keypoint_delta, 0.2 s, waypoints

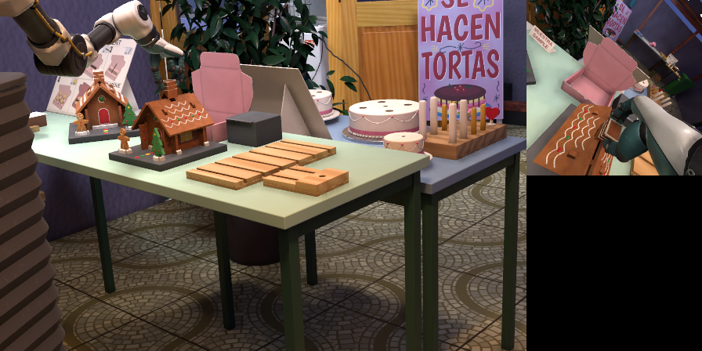R -283 338 2074, 2 100 3, 68 -3 73, 28, tips 15 24 124, 23 67 126, 6 67 125, -9 40 60, -20 38 54. Base. Camera 536, -2 29 96, 100 7 0

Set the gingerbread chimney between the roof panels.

R502511500507499510487501489t502521494i499488497m500490496r500500501l501500500 B499500500
